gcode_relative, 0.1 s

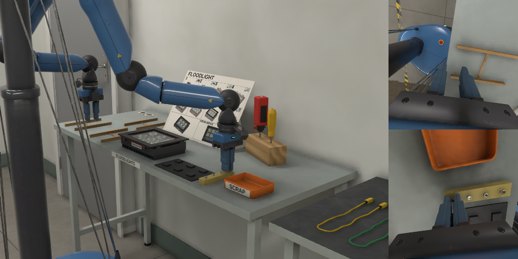R 478 -400 35, 0 -1 -100, -96 -27 0, 8. L 170 229 98, 0 1 -100, 97 25 0, 28. Base. Camera -240 -1707 557, 40 88 -26, 91 -41 0

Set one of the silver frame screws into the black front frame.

T1 G91 G1 X0.3 Y-0.2 Z4.3 A0.0 B0.0 C0.0 S0.0
